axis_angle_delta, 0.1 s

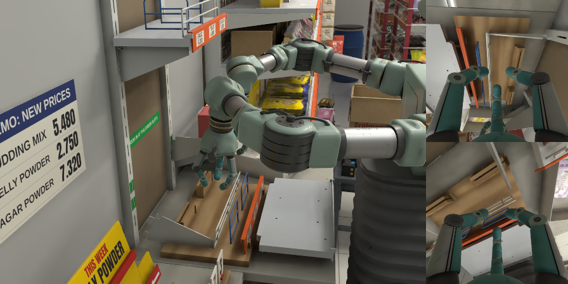R 575 -113 985, 14 -8 -99, -85 -52 -7, 37, tips 0 -26 147, 23 13 146, -23 13 147. L 576 122 985, 14 -8 -99, 85 52 8, 36, tips 0 27 147, 22 -13 147, -22 -13 147. Base. Camera 325 1193 1517, 22 -91 -36, -97 -22 -3

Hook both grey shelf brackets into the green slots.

right position: -1.7 1.0 -1.9; rotation: 0.20 0.22 -0.96 11.5; thumb: 0.0 0.1 0.0; index: 0.0 0.0 0.0; middle: 0.0 0.1 0.0
left position: -1.8 -1.1 -2.0; rotation: 0.19 0.21 -0.96 12.0; gripper: 3.6; thumb: 0.0 0.0 0.0; index: 0.0 -0.1 0.0; middle: 0.0 0.0 0.0
base: 0.0 0.0 0.0
